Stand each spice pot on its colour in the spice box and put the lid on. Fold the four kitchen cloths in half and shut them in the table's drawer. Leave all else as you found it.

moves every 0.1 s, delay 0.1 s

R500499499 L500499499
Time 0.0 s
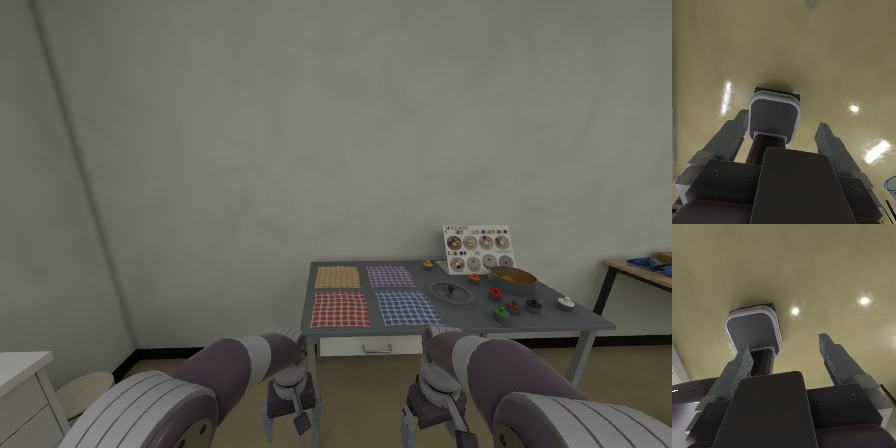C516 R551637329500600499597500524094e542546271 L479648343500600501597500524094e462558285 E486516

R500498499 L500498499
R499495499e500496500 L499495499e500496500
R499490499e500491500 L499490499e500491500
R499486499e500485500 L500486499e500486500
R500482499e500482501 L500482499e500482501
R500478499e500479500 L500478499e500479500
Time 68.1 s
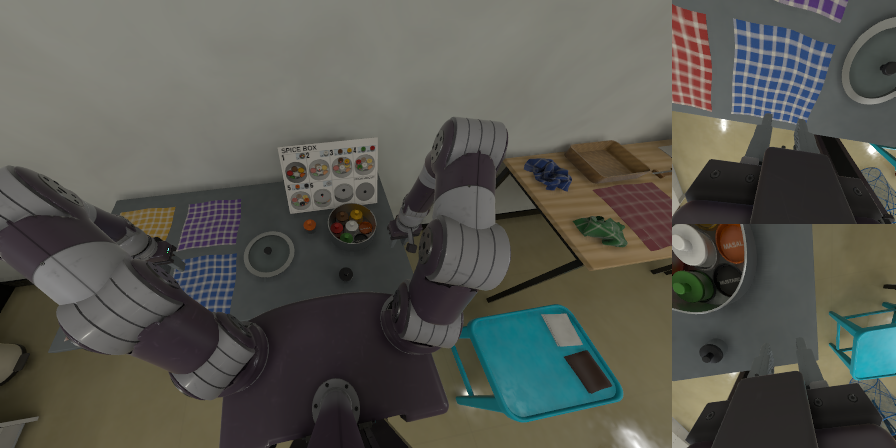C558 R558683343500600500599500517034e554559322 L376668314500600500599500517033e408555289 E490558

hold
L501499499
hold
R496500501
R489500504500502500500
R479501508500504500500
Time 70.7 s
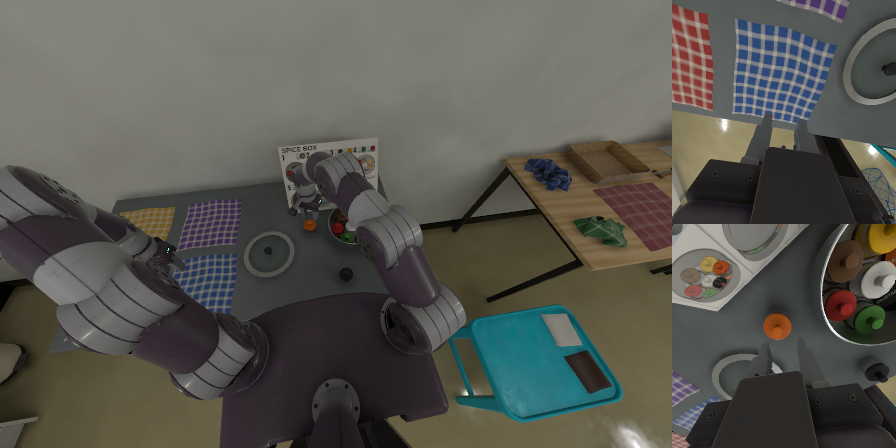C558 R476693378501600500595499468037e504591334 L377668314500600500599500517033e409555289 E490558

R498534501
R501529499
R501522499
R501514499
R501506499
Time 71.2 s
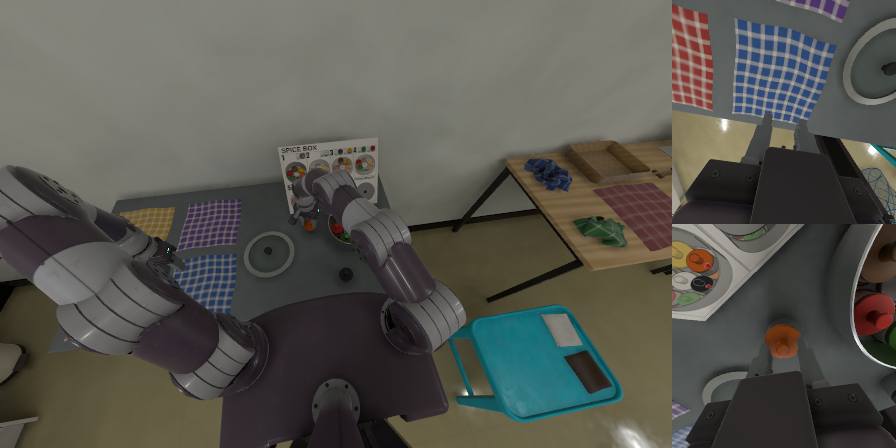C558 R475707378501600500595499468037e503603336 L376668314500600500599500517033e409555289 E490558

hold
hold
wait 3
R502499500
hold
hold
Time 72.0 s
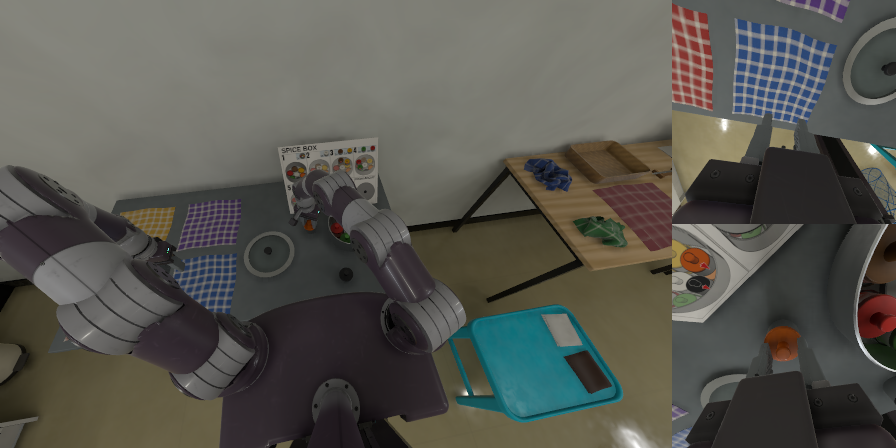C558 R476707379500600500595500468037e503603336 L376668314500600500599500517033e409555289 E490558

hold
R501499499500500500493
hold
hold
R501499499500500501493
hold
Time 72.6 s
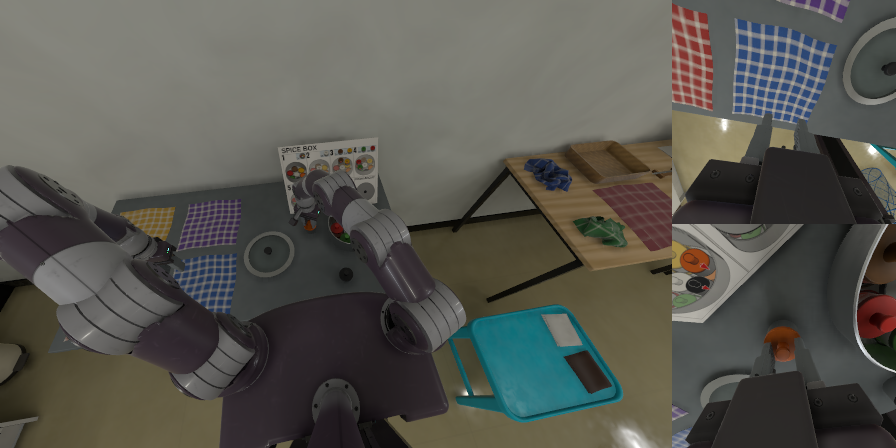C558 R475707379500600500595500468023e503603336 L376668314500600500599500517033e409555289 E490558

R501499499500500500493
hold
R501499499500500500493
hold
R501499500500500500493
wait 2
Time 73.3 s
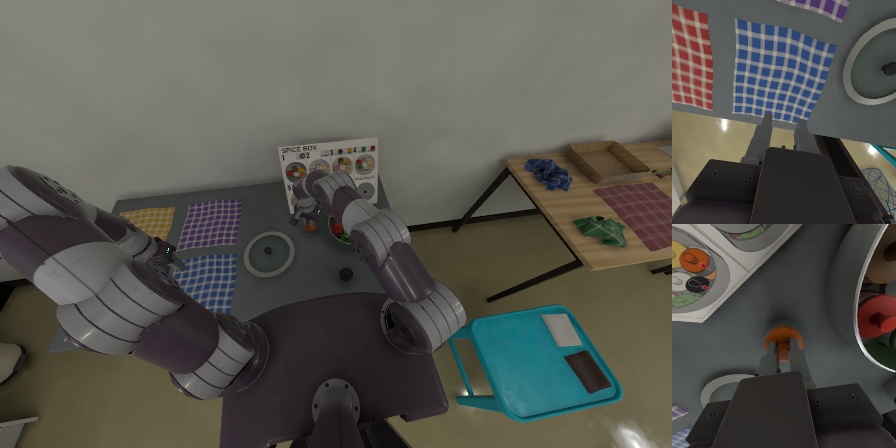C558 R475707379500600500595500468018e503603336 L376668314500600500599500517033e409555289 E490558

R501499499
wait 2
R501491499
R501481499
R501469499
R502462499
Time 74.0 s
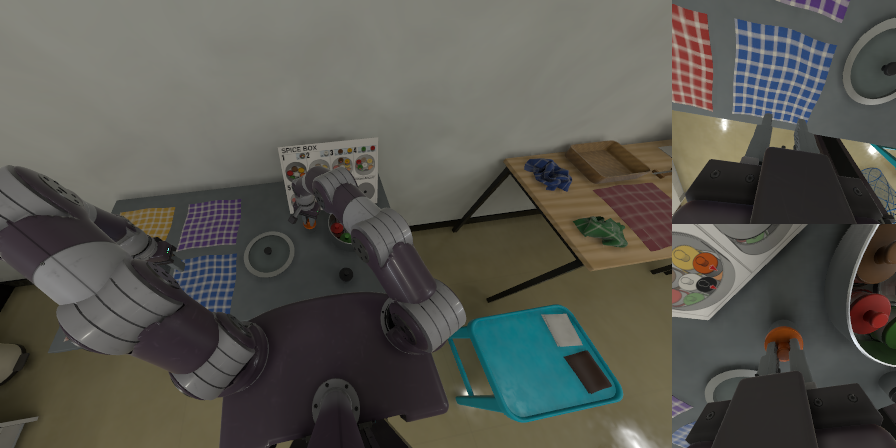C558 R476701379500600500595500469018e504597335 L376668314500600500599500517033e409555289 E490558

R502457499
R504457499500501500500
R513465500500505500500
R524476500499508500500
R536488500499512500500
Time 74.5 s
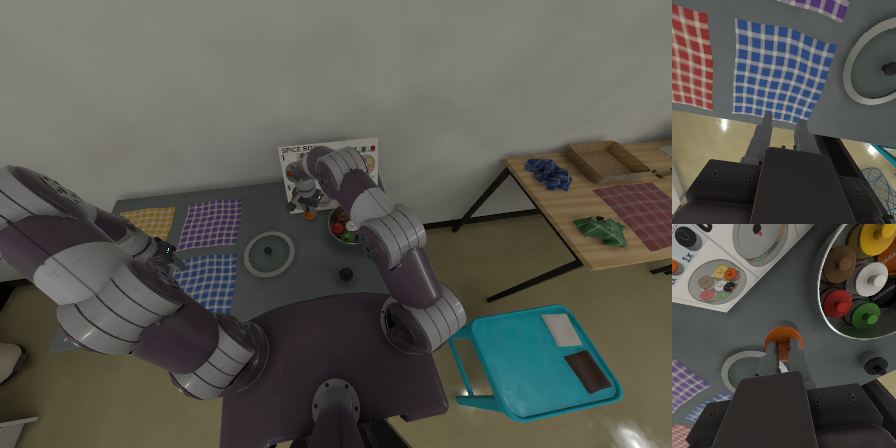C558 R481682379500600501593501463018e508581333 L377668314500600500599500517033e409555289 E490558

R543495500499514500500
R546497499500515500500
R546498499500515499500
R547498499500516499500
R547498500500516499500
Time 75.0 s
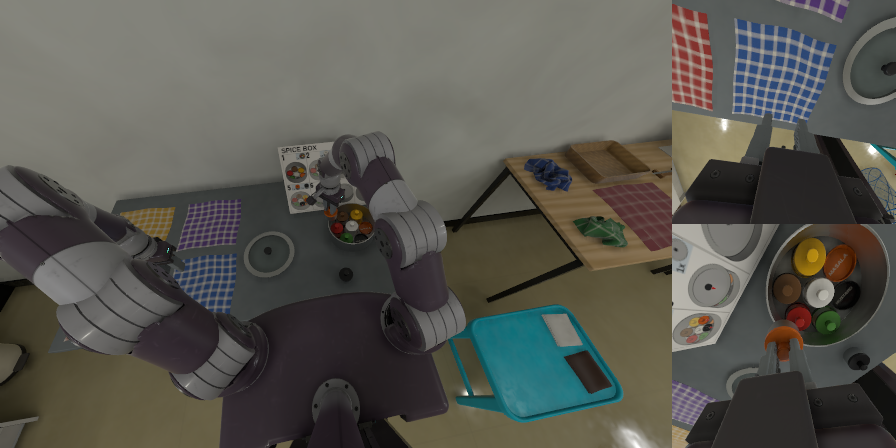C558 R503681379500600500579500439018e521574334 L376668314500600500599500517033e408555289 E490558

R547498500500516500500
R546498500500515500500
R546498500500515500500
R546499499500515499500
R543503499500515499500
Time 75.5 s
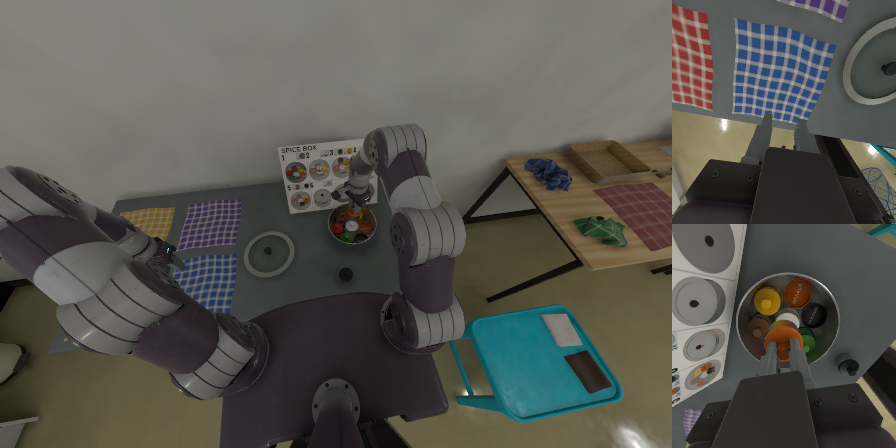C558 R527681379499600500559501419018e534570334 L376668314500600500599500517033e408555289 E490558

R536507500500513499500
R523517499
R511524499500503500500
R503523500
R501517499
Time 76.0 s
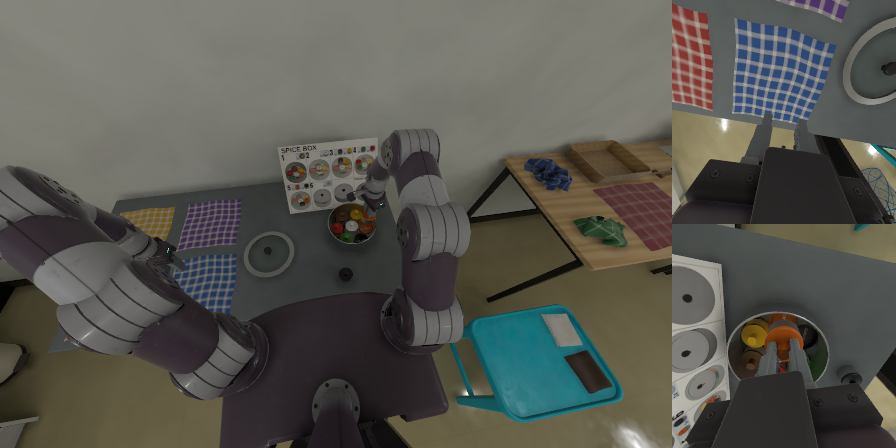C558 R537690379500600499549500413018e540576338 L376668314500600500599500517033e408555289 E490558

R500508499
hold
hold
hold
R501504500
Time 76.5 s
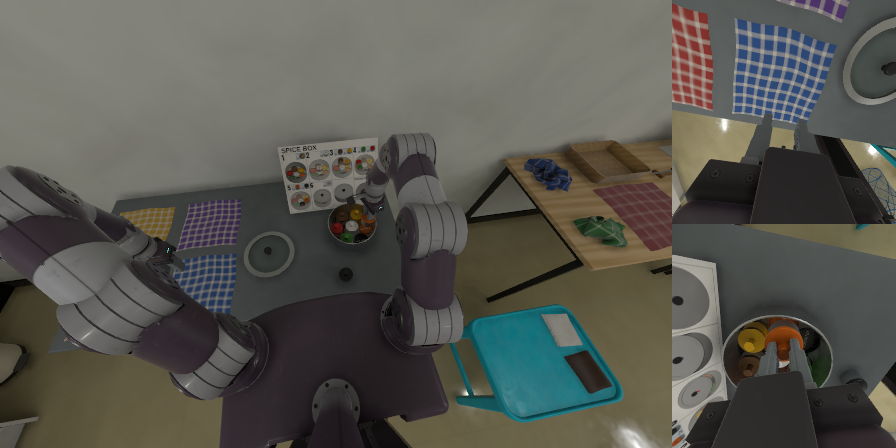C558 R537692379500600500549500413018e540578339 L376668314500600500599500517033e408555289 E490558

R501510500
R501517499
R501521499
R501521499
R501519499
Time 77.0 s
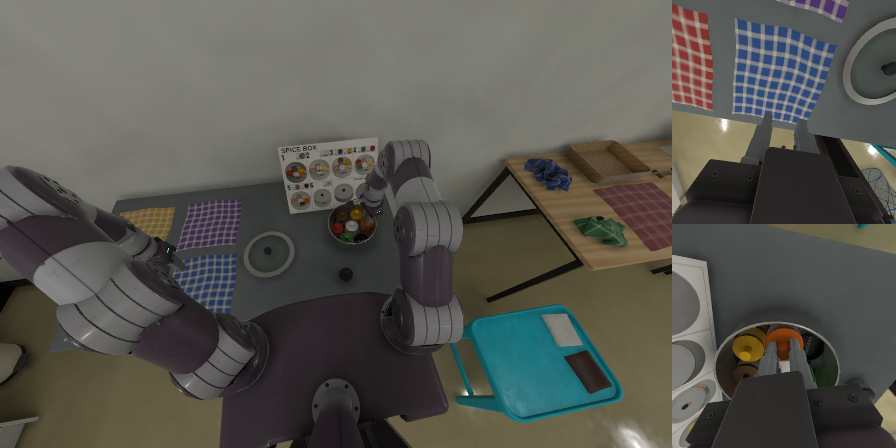C558 R537701379500600500549500413018e540585341 L376668314500600500599500517033e408555289 E490558

R501514499
R501510499
R500505499
hold
R501499499
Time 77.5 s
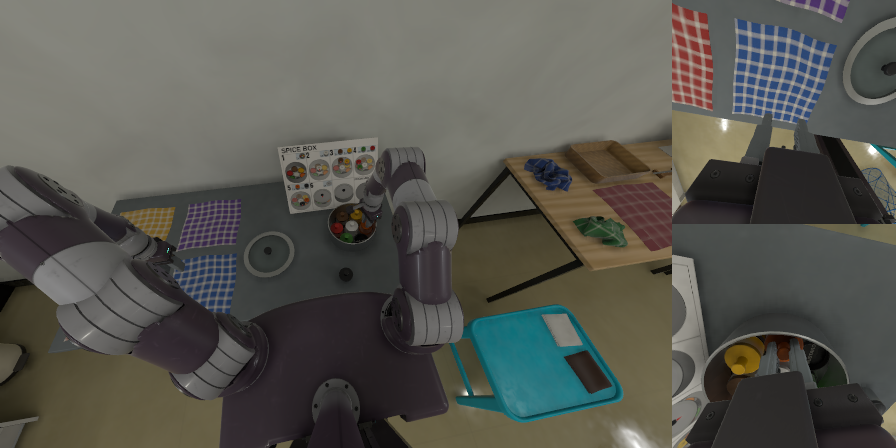C558 R537706379500600500549500413018e540590343 L376668314500600500599500517033e408555289 E490558

hold
R501499499500500500515
hold
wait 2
R500497500
R500485500
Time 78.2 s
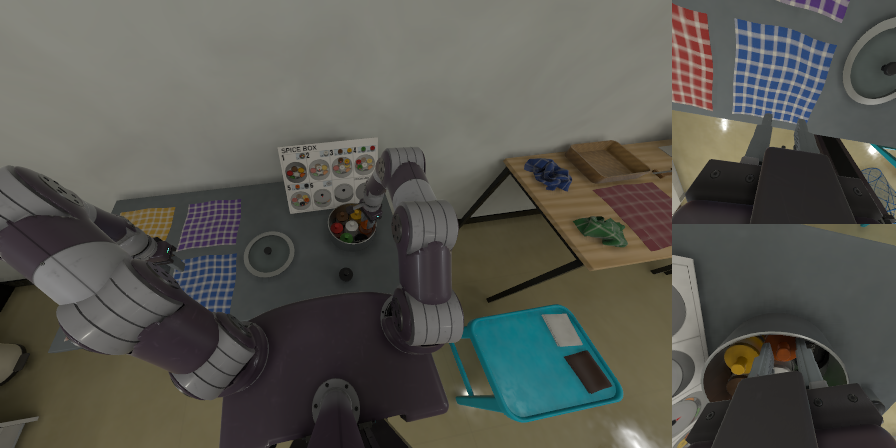C558 R537706379500600500549500413033e540589343 L376668314500600500599500517033e408555289 E490558

R501473499
R501466499
R501468498
R501480499
hold
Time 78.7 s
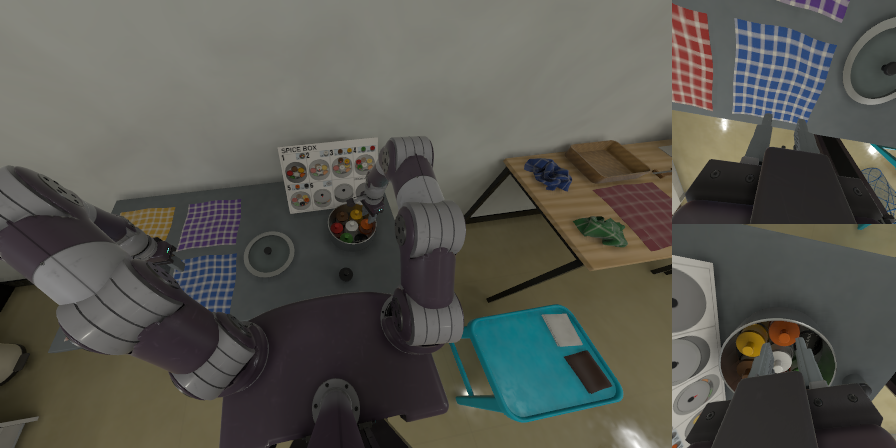C558 R537693379500600501549501413033e540578339 L376668314500600500599500517033e408555289 E490558

R500499500
hold
hold
hold
hold
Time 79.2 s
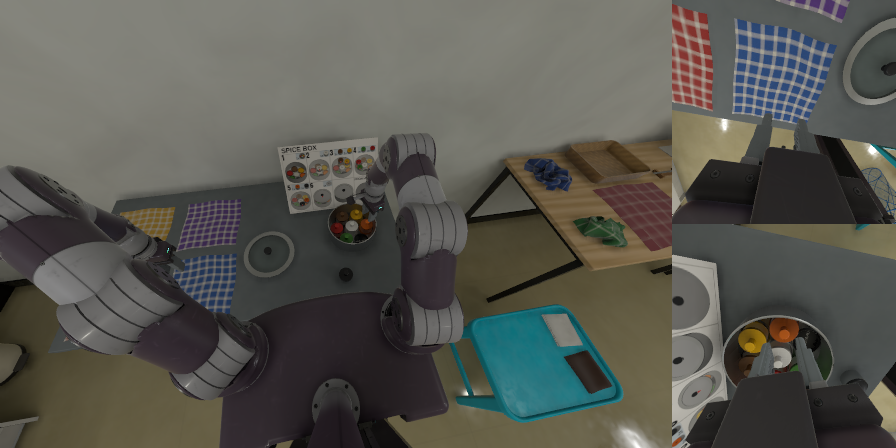C558 R537692379500600500549500413033e540578339 L376668314500600500599500517033e408555289 E490558

hold
R501499499
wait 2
R498499493500496500500
R495499486500493500500
R491500478500489500500
R489500471500486500500
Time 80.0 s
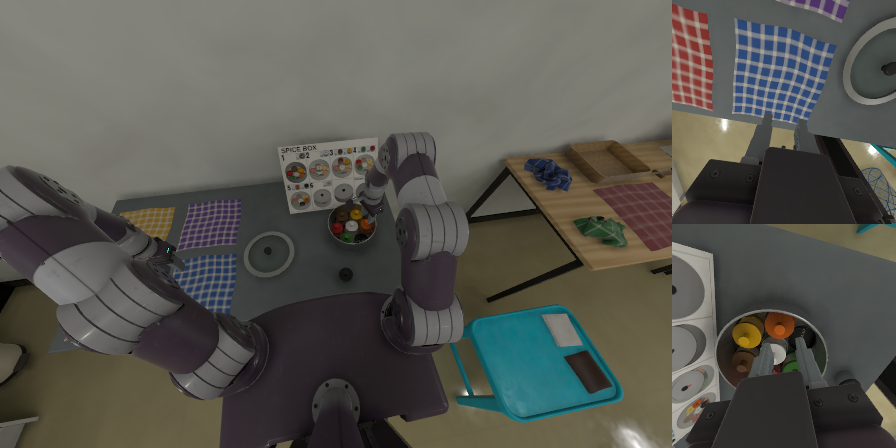C558 R534692374500600500557500418033e538576337 L376668314500600500599500517033e408555289 E490558

R487500467500484500500
R486500466500484500500
R487500466500483500500
R487500466500483500503
R486500466499483500500
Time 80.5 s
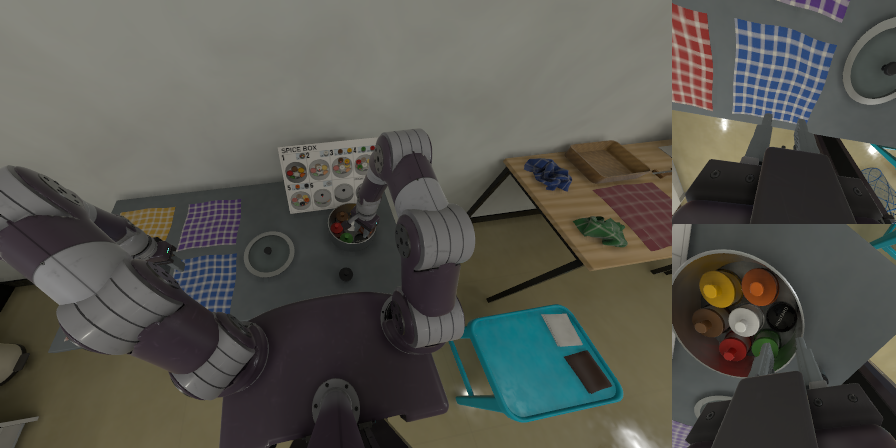C558 R527692357500600501579500438036e533571331 L376668314500600500599500517033e408555289 E490558

R486500465499483500500
R487500466499483500500
R487500466500484500500
R487500466500484500500
R487500466499483500500
